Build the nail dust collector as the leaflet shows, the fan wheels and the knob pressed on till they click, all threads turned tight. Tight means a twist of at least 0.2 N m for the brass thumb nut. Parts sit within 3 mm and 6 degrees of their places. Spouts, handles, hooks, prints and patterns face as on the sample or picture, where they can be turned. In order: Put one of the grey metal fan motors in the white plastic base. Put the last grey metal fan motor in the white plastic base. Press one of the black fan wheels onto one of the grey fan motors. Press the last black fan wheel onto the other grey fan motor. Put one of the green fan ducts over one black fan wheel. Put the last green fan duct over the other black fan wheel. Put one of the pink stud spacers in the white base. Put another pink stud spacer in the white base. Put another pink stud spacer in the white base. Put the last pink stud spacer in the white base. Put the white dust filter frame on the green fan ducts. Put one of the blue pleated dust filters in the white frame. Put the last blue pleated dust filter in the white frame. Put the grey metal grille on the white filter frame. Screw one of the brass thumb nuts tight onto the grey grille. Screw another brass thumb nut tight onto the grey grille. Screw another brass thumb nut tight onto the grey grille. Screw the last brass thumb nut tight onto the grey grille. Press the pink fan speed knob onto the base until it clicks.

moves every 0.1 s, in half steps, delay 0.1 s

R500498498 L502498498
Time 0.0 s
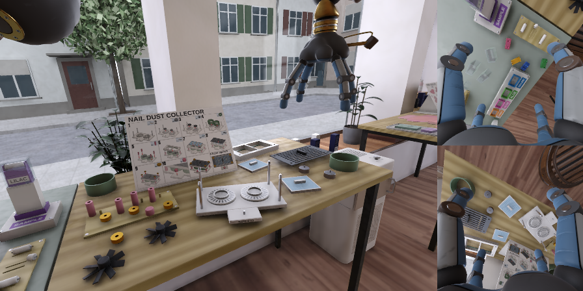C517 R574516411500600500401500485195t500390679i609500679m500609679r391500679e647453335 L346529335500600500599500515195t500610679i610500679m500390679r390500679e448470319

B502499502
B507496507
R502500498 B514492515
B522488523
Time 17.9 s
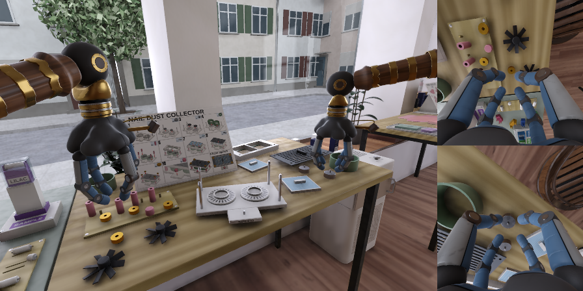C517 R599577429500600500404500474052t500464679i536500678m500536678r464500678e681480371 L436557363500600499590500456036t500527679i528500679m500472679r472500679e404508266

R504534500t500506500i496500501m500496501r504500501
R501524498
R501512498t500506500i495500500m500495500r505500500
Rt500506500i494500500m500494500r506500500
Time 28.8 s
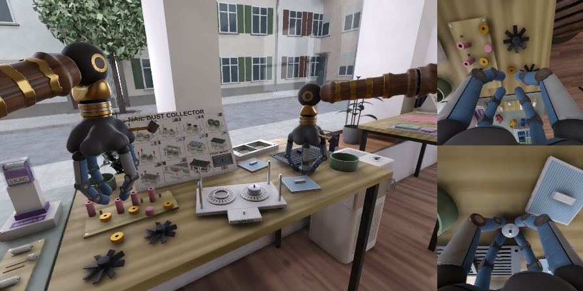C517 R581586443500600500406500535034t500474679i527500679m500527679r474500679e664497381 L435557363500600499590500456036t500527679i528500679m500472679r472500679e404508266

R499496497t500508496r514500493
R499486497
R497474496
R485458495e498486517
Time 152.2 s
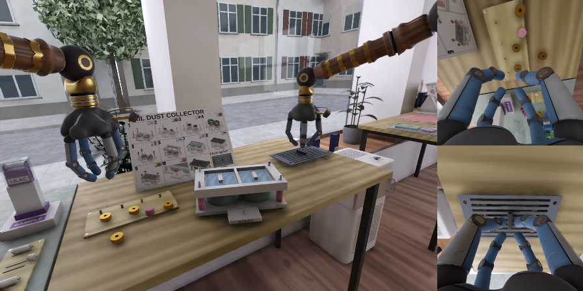C517 R592571479500600500405500532032t500475679i525500678m500526679r475500679e660462409 L416554387500600500586500449040t500530679i530500679m500470679r470500679e382465289

R499524497
R499532497500502500500
R499534497t500503500i498500500m500497500r502500500
R499528497t500505500i496500500m500495500r505500500
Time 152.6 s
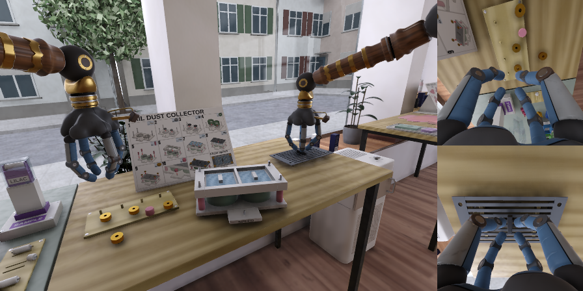C517 R592577479500600499406500533032t500475679i525500678m500526679r475500679e659466409 L416554387500600500586500449040t500530679i530500679m500470679r470500679e382465289

R499520497t500505500i496500500
R501508498t500501500i496500500m500495500r505500500
R500502496500502500500t500498500i496500500m499495500r505500500
Ri495500500m499495500
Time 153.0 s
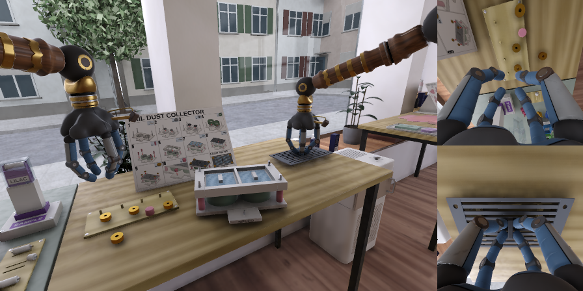C517 R592581479500600500406500533022t500479679i521500679m501521679r480499679e658468409 L416554386500600500586500449040t500530679i530500679m500470679r470500679e382465289

Ri495500500m499500500r500501500
Rt500503499i497500498m499497498r504502498
Rt500507497i492500495m499491495r510502495
R501502498t500511495i487499492m499485492r515502492
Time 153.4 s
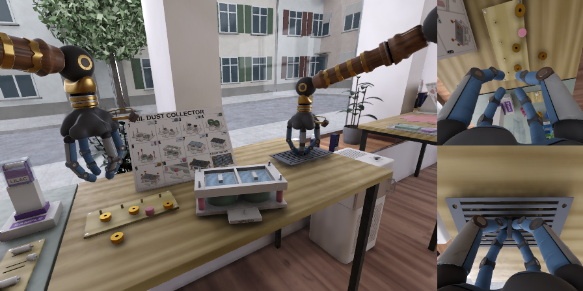C517 R592581479500600500406500534021t500478678i518501679m501519679r481498679e658469409 L416554387500600500586500449040t500530679i530500679m500470679r470500679e382465289

R501490498i487499492e496490507
R498476495t500507496i488498493
R492454489i489496494
R484440479m497489494r512505494
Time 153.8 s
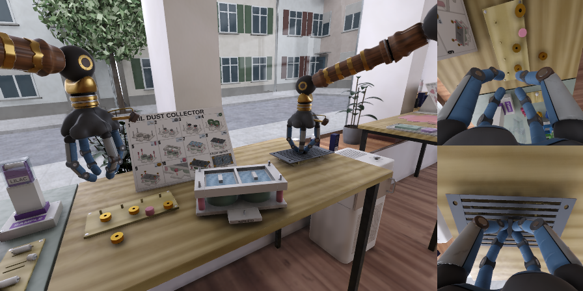C517 R592578478500600499406500533015t500481677i516503677m502516677r484497677e658467409 L416554387500600500586499449040t500530679i530500679m500470679r470500679e382465289

R462440459500504500500m496489494
R442448442500506500500e501480507
R431458432500508500500e492486512
R429462427500510500500i490494495r512506493e488494512
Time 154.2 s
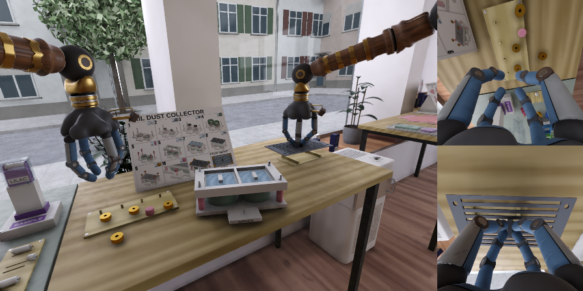C517 R582567469500600500407500536015t500481677i516503677m502516677r484497678e661462409 L416554386500600500586500449040t500530679i530500679m500470679r470500679e382465289

R427464426500510500500e485500513
R429466427498508499500e478504518
R429466427497508501500e472506520
R429468427499510502500i490494494m494489493r511507493e470508521
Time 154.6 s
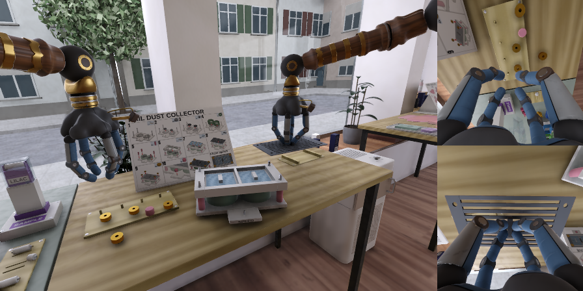C517 R567559453500600500410500543015t500481677i516502677m503516677r484497677e659461411 L416554387500600500586499449040t500530679i530500679m500470679r470500679e382465289

R427474426500510500500e463512524
R426480423498510499500e456520525
R426486425497510501500e449522526
R426492425499510502500i490493495r512508494
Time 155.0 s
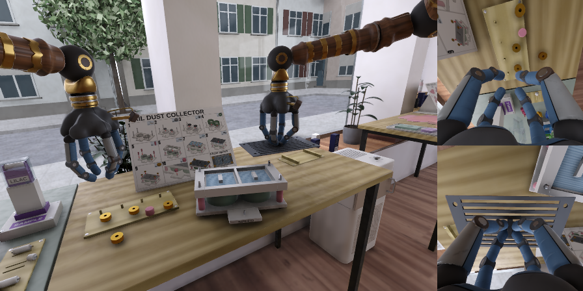C517 R551554437501600500414500550015t500481677i516502677m502516677r484497677e652463415 L416554387500600500586500449040t500530679i530500679m500470679r470500679e382465289

R426496423500510500500
R426496423500508500500
R426496423499508502500e426532524
R426496423499510502500t501507496i490492494m493489494r512509493e424530523
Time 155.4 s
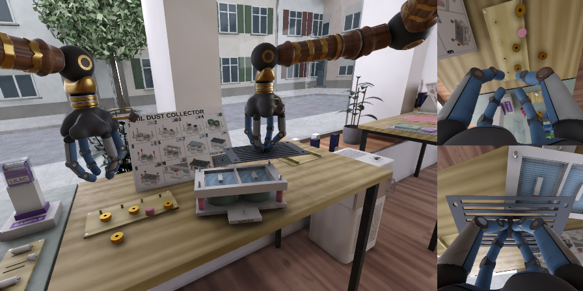C517 R534554421500600500417500556015t500481677i516502677m502516677r484497678e640470420 L416554387500600500586499449040t500530679i530500679m500470679r470500679e382465289

R428496424497510501500
R428494424497508501500
R435496432500508500500
R446496442502508501500t501507497i491491495m492489494
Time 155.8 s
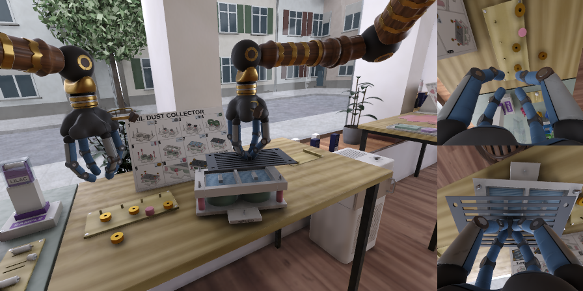C517 R518553405500600499422501562015t500481677i516502677m502516677r484498678e623477424 L416554387501600500586499449040t500530679i530500679m500470679r470500679e382465289

R462496459e450512506
R478496476499502502500
R494498490t501507496r512509493
hold
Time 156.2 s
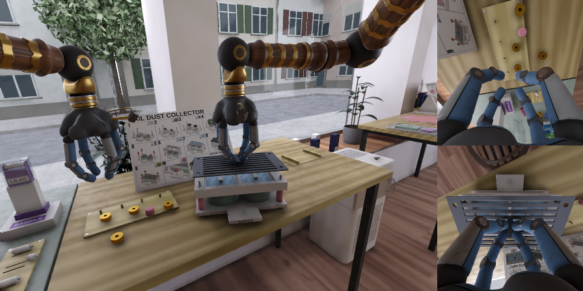C517 R511553398500600500424500565015t500481678i516502677m502516677r484498678e612481425 L415554386501600500586499449040t500530679i530500679m500470679r470500679e382465289

R503498499
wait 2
Rt501507496m491489494r512510493
R503498499t501507496
R504498500t501507496
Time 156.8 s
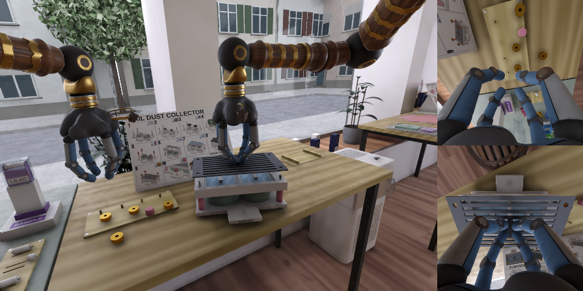C517 R511553398500600500424500565015t500481677i516502677m502516677r484498678e612481425 L415554386501600500586499449040t500530679i530500679m500470679r470500679e382465289

Rt501507496
R503498499t501507496
Rt501507496m490489493
Rt501507496
R500506500501500498500t501507496
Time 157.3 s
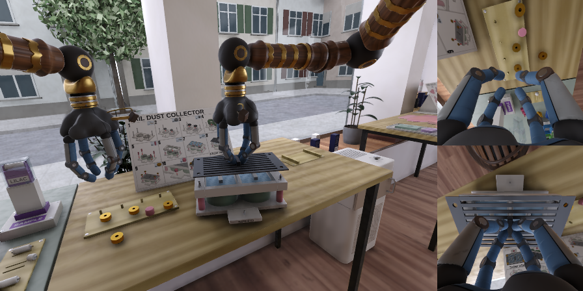C517 R511553398500600500424500565015t500481677i516502677m502516677r484498678e612481425 L416554386501600500586499449040t500530679i530500679m500470679r470500679e382465289

R501516503499502497500t501507496m490489494
R501526503t502507496
R501528503t502508496
R502524501t502507496
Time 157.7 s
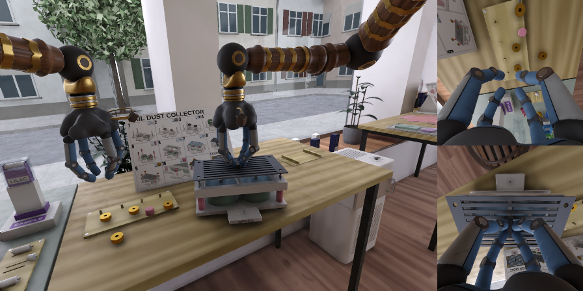C517 R511557398501600499424501565015t500481677i516502677m502516677r484498678e611483424 L415554386501600500586499449040t500530679i530500679m500470679r470500679e382465289

R503516499t502507496
R504512497t502507496
R501510498t502507496
R501506498t502507496
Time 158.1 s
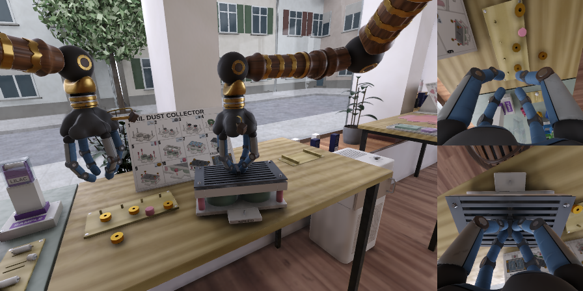C517 R511562399501600499424501565015t500481677i516502677m502516677r484498678e612485423 L415554386501600500586499449040t500530679i530500679m500470679r470500679e382465289

R501502498t502507496
Rt502508496
Rt502508496
Rt502508496
Rt501504498i496496498m496494497r506504497
R503500499500498500500t500500499i499500500m500499500r501500500
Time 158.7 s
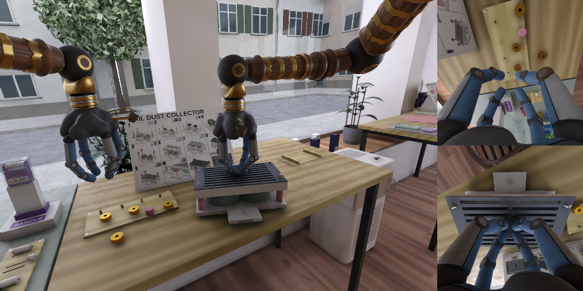C517 R511563399501600499424501565015t500482677i516502677m502516677r484498678e612485423 L415554386501600500586499449040t500530679i530500679m500470679r470500679e382465289

Rt500499500i501500500m500501500r499500500
Rt500498500i502499500m499502500r498501500
Rt500498500i502499500m499503500r497501500
Rt500497500i503499500m499503500r497501500
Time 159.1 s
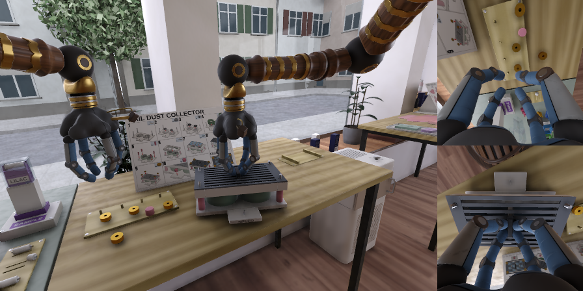C517 R511563399501600499424501565019t500479678i518503677m503518678r482497678e612485423 L415554386501600500586499449040t500530679i530500679m500470679r470500679e382465289

Rt500497500i503499500m499503500r497501500
R501492498t500499500m499503500r497501500 L511502501
R504482497t500501500i501500500 L526508502
R516472499t500501500i502499500m499503500r496501500 L547516501
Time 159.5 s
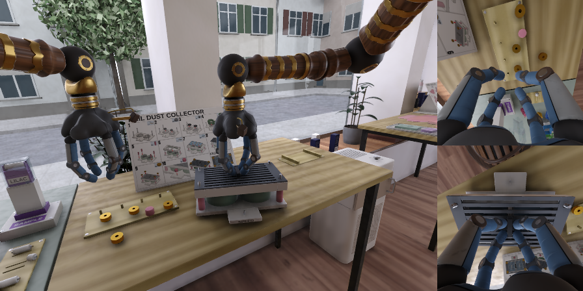C517 R511562399501600499424501565025t500477677i521502677m502521677r479498678e612485423 L417555387501600500586499449040t500530679i530500679m500470679r470500679e382465289

R537462503t500499501i503499501m499503501r497501501 L568524502e515522532
R564466505t500498501m499503501r497501501e561472499 L584530506e522526542
R593482506t500498501i502499501m499502501r498501501e589470486 L595534507e528532547
R608494507i502499501e607472473 L598536506e531536549
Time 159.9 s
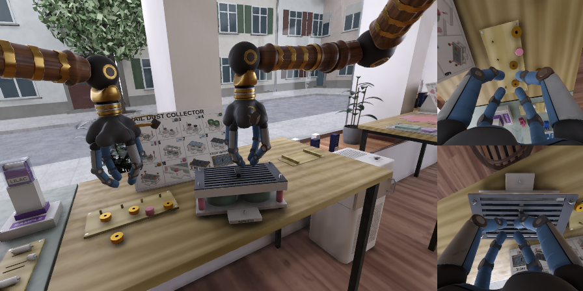C517 R521555399501600499424501565028t500476678i524501678m501524678r476499678e620481423 L432561388501600500586499449040t500530679i530500679m500470679r470500679e385470295

R610498508e611470466 L598536506e533538550
R608498507t500499500 L587538505502500501500e535538546
R607498509 L572540504e533536537
R607496509 L548536502e527528527
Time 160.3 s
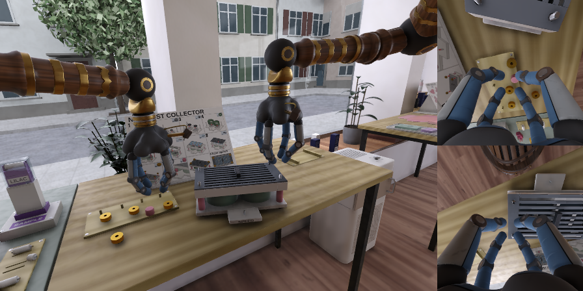C517 R545555401500600499424500565030t500475679i525500679m500525678r475500679e644474415 L452569390500600500586500449040t500530679i530500679m500470679r470500679e392478305

R606496506 L525528499
R606498506 L507516499
R606498506
R606496506 L499500497
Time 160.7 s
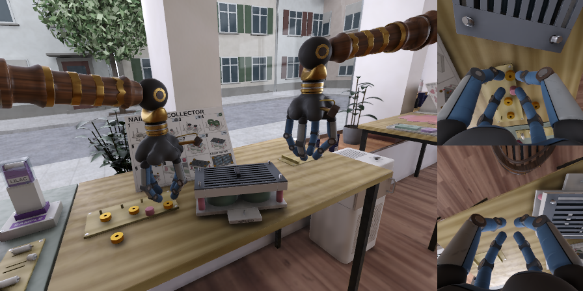C517 R569555404500600499424501565030t500475678i525500679m500525678r475500679e668464401 L457575390500600500586500449040t500530679i530500679m500470679r470500679e396482308

R606496506502500501500e576440419
R607496509
R608498507
R600498505e545426437
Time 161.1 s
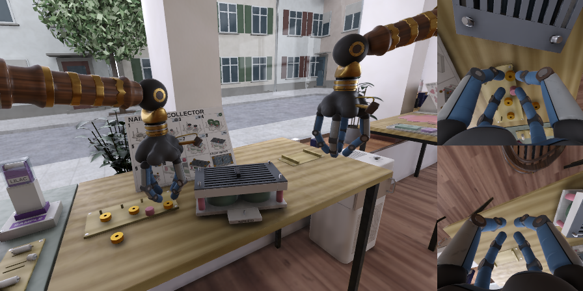C517 R593554406500600500424500565030t500475678i525500679m500525678r475500679e686451382 L457575390500600500586500449040t500530679i530500679m500470679r470500679e396482308

R589496504e527408464
R569496505e515424478
R546498503e508450493
R524498501e499470502
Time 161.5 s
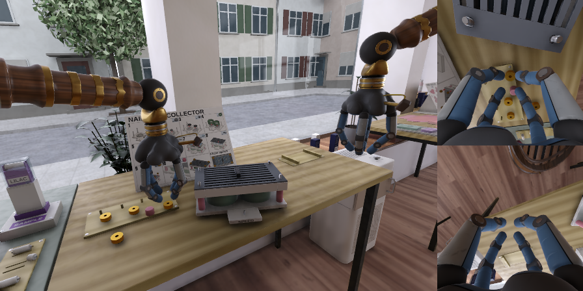C517 R610554407500600500424500565030t500475678i525500679m500525678r475500679e694435370 L457575390500600500586500449040t500530679i530500679m500470679r470500679e396482308

hold
hold
hold
hold
hold
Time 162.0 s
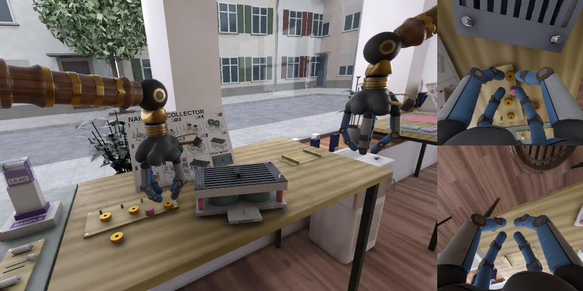C517 R612554407500600500424500565030t500475678i525500679m500525678r475500679e694430370 L457575390500600500586500449040t500530679i530500679m500470679r470500679e396482308

hold
R497498496
hold
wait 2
L501512498
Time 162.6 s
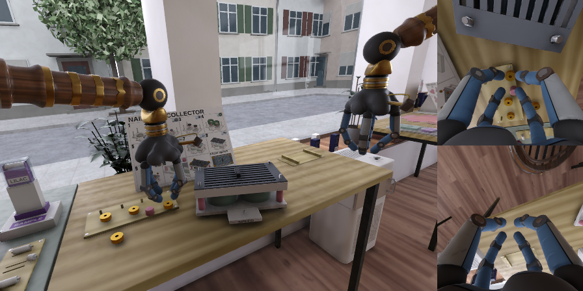C517 R612554407500600500424500565030t500475678i525500679m500525678r475500679e694431370 L457575390500600500586500449040t500530679i530500679m500470679r470500679e396482308

L501526498
L500534496
L499536497t500497500i497500500m500503500r503500500
L499532497t500495500i495500500m500506500r506500500
